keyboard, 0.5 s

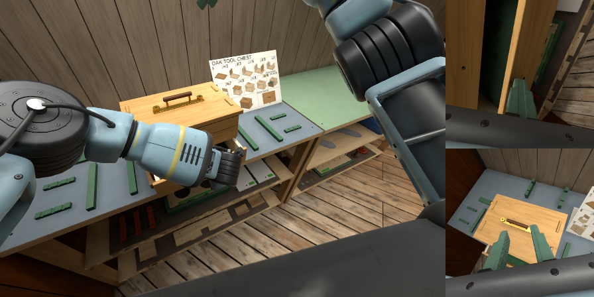R -36 45 540, -60 72 34, 48 0 87, 34. L -55 478 374, -29 76 58, 35 65 -67, 0. Base. Head -13 45. Camera 577, 0 71 71, 100 0 0

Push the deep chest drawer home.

L> a24 f1 w46 i1
